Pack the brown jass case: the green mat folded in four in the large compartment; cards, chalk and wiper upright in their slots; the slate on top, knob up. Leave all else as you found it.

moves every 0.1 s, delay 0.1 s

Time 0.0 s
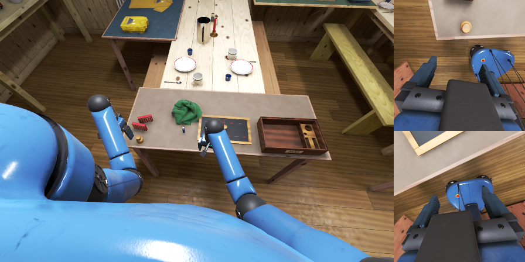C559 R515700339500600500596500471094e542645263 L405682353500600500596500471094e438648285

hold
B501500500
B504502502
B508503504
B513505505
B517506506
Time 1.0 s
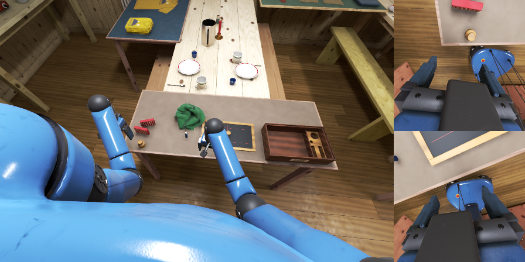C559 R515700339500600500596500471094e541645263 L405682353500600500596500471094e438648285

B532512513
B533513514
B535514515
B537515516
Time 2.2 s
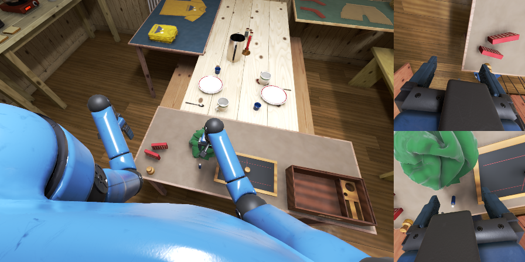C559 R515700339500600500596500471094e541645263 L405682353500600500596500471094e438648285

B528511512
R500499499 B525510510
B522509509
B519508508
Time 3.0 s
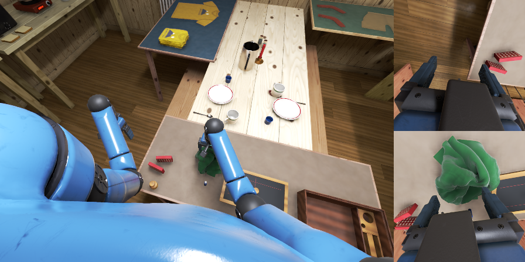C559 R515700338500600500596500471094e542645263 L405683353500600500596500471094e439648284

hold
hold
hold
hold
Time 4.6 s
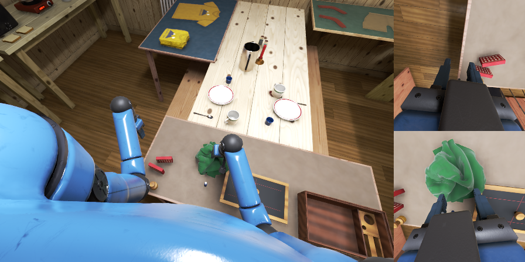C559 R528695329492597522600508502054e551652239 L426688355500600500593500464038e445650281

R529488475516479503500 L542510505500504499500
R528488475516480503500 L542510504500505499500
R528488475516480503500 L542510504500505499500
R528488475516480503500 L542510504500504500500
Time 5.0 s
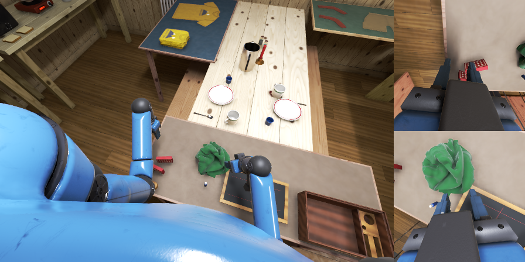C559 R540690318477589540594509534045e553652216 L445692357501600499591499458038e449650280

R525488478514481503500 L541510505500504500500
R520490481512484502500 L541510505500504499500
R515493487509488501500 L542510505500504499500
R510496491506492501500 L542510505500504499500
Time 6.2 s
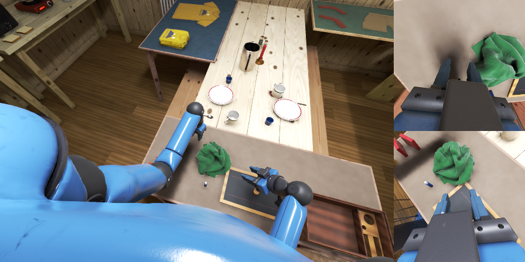C559 R554683305456574551576500565045e541649206 L500706363502600498581497441038e465646292

R500500500 L510502501500501499500
hold
hold
L500499500
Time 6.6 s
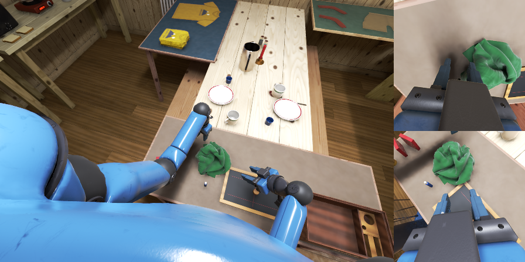C559 R554684305456574551576500565045e541649206 L505707364503600498580496440038e467644294

hold
hold
R500502500 L500502500
R500509500e500509500 L500509500e500509500
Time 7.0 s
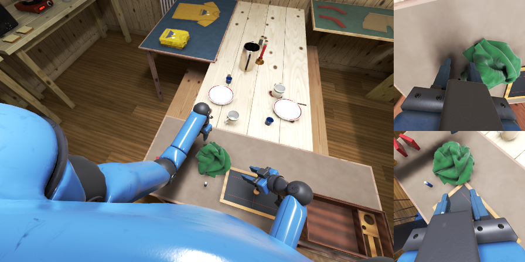C559 R554684305456574551576500565045e541649206 L505707364503600498580496440038e467644294

R500516500e500518500 L500517500e500518500
R500520500e500522500 L500521500e500522499
R500519500e500521500 L500519500e500521500
R500515500e500516500 L500514500e500517500
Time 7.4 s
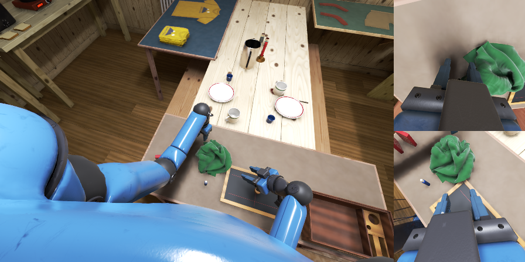C559 R554684305456574551576500565045e541648206 L505707364503600498580496440038e467643294

Re500508500 L500506500
hold
hold
hold
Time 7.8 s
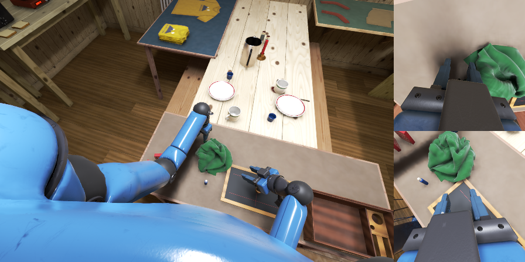C559 R554683306456574551576500565045e541649206 L505707364503600498580496440038e467645294

R500501500
L500501499500500500497
L501504498500502500500
L503508496500505500500
L506513494500508500500
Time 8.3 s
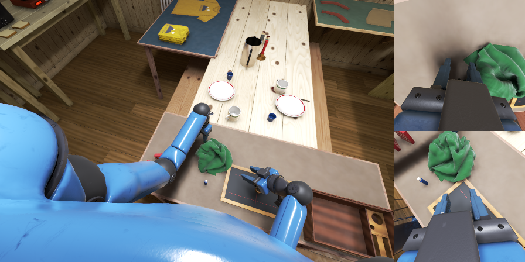C559 R554684305456574551576500565045e541649206 L505707363503600498579496439038e467645293

L507515493500509501500
L507514494500506501500
L506512495500503500500
L505511495
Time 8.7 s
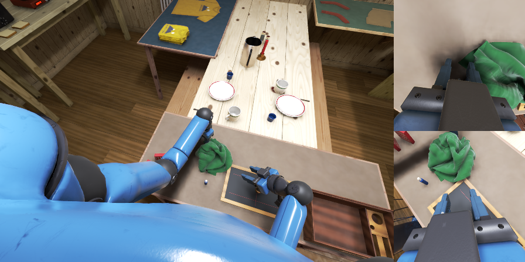C559 R554684306456574551576500565045e541649206 L508714361502600497572497430035e469644293

L504509495500501500465
L502505497
R500500500
L499505499
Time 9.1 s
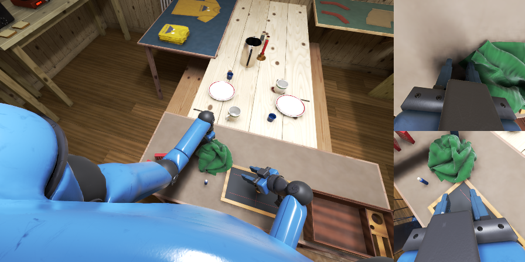C559 R554684306456574551576500565045e541649207 L511716360502600498570497429025e470645293

hold
hold
L497504500
L494500505
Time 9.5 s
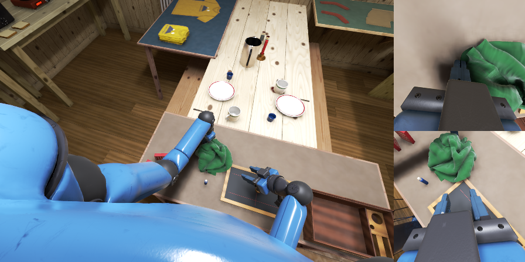C559 R554684306456574551576500565045e541649207 L511716360502600498570497429001e469645293

L489494510
L484484518
L481476523501500499500
L480472524501502498500
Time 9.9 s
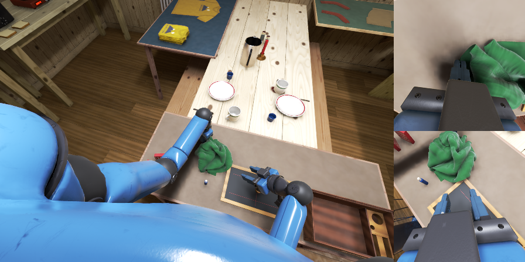C559 R554684305456574551576500565045e541649206 L506713363502600497570497429001e468644294

L481470522501504497500
L486469520503509493500
L492468518504513490500
L496468514505517487500
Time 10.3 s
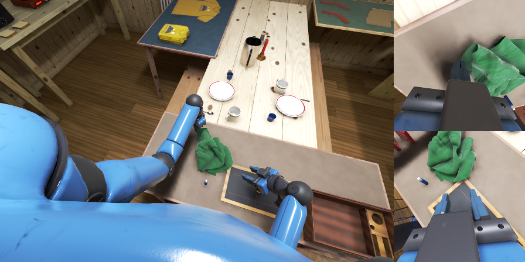C559 R554683306456574551576500565045e541649206 L499700373509600500565494424001e465643299

L499468511506519485500
L501468509506519485500
L501468509505519485500
L501468509505519484500
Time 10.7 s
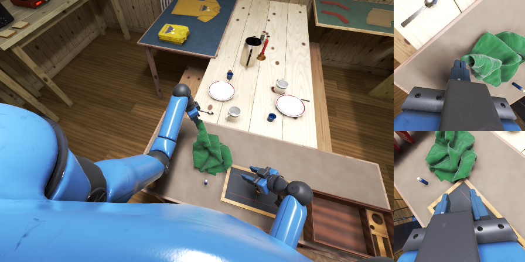C559 R554684306456574551576500565045e541649206 L498686378530595503540490409001e461643300

L500468508505519484500
L500468508506519485500
L500469508506519485500
L500471507505517486500
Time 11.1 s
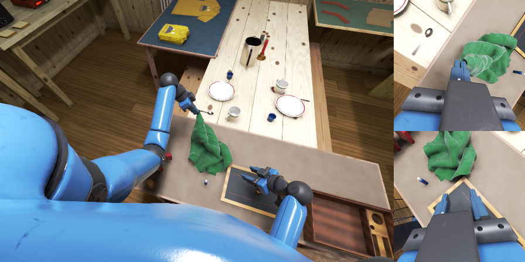C559 R554684305456574551576500565045e541649206 L498672382551586498510492401001e457640306

L500475505504514488500
L500482503503510492500
L500489502502507495500
L500495501
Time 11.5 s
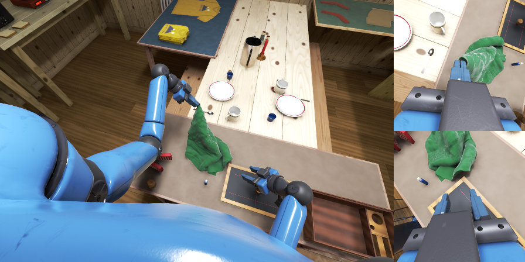C559 R554684305456574551576500565045e541649206 L498661384564576491487499401001e454636312

L500498501500501499500
hold
hold
hold
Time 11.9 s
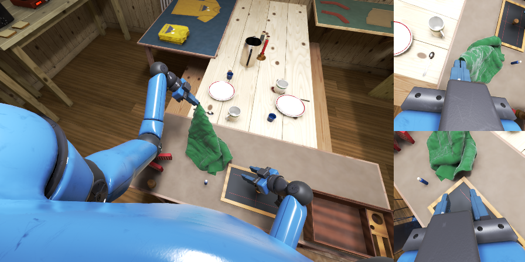C559 R554684305456574551576500565045e541649206 L498660385566574490484500401001e454635314

hold
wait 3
L496494501500497500500
L491488503500494499500
L485480505500491499500
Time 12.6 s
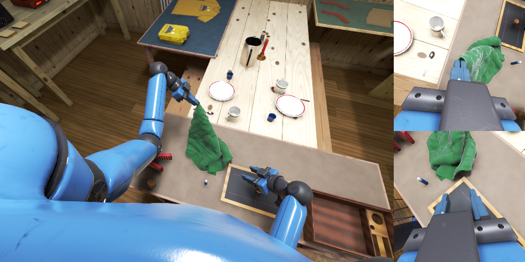C559 R554684305456574551576500565045e541649206 L497659385566574491486500401001e454635313

L480473506500488498500
L477469507500486498500
L476469508500485498500
L477469508500485498500
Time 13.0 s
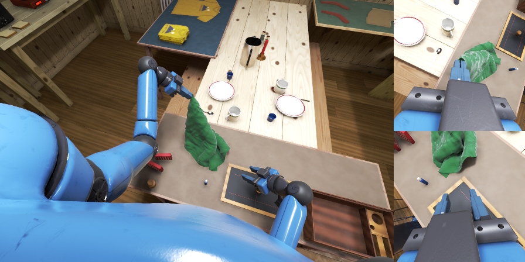C559 R554684305456574551576500565045e541649206 L489648388568573503504500400001e450636312

L479472507500487498500
L484479506500490499500
L490486504500493499500
L495493502
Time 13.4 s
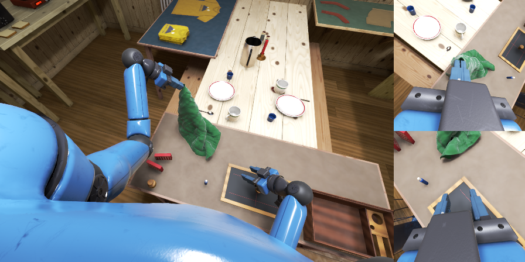C559 R554684306456574551576500565045e541649206 L480637391568571516523500403001e446636313

hold
hold
hold
hold
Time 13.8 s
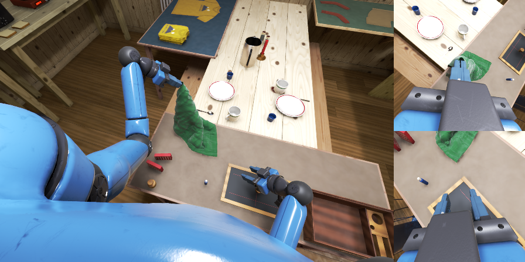C559 R554684305456574551576500565045e541649206 L479635391568571518526500403001e445635313

hold
L500499500
hold
hold
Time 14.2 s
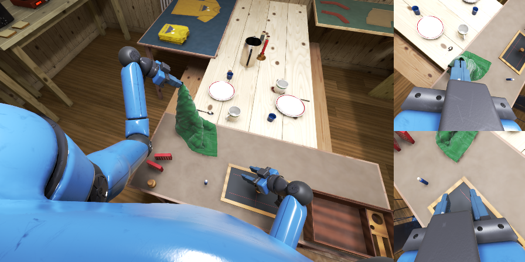C559 R554684305456574551576500565045e541649206 L479635391568571518526500403001e445635313

hold
hold
hold
hold
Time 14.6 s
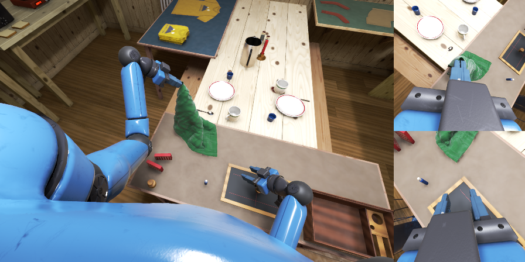C559 R554684305456574551576500565045e541649206 L479635391568571518526500403001e445635313

hold
hold
hold
hold
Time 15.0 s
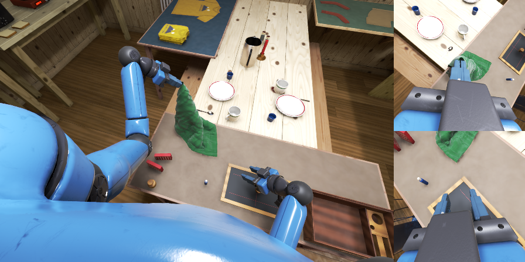C559 R554684305456574551576500565045e541649206 L479635391568571518526500403001e445635313

hold
hold
hold
hold
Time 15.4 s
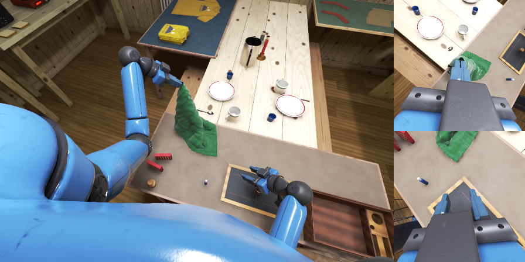C559 R554684305456574551576500565045e541649206 L479635391568571518526500403001e445635313

hold
hold
hold
hold
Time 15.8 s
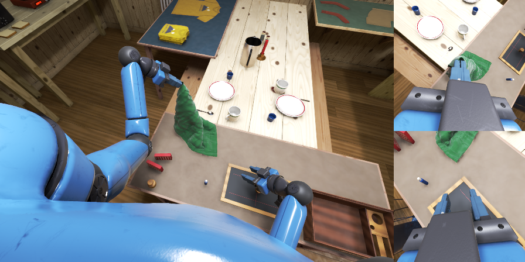C559 R554684305456574551576500565045e541649206 L479635391568571518526500403001e445635313

hold
hold
hold
hold
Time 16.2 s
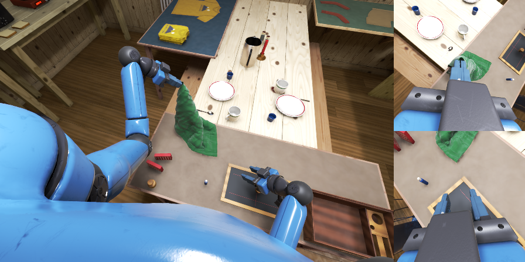C559 R554684305456574551576500565045e541649206 L479635391568571518526500403001e445635313

hold
hold
R498501502499503500497
R496503506497506500500
R493506510494510501500
